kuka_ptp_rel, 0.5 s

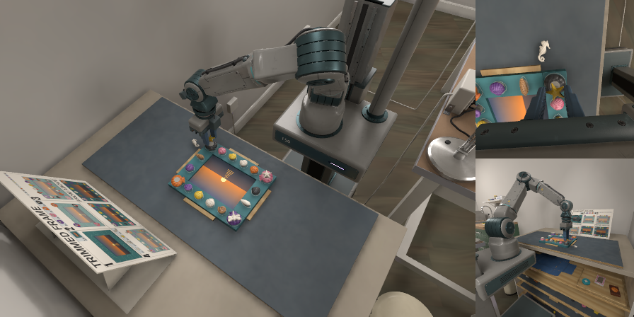R joints -18 41 -75 124 50 56 4, 367 -252 76, 1 1 -100, -100 0 -1, 29. Torso joints 495. Base. Camera 817 228 864, -45 -37 -82, -59 81 -4

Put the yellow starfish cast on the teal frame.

PTP_REL {A1 1.78, A2 1.18, A3 2.80, A4 0.52, A5 2.10, A6 -1.76, A7 -1.25}
GRIP(39.6)
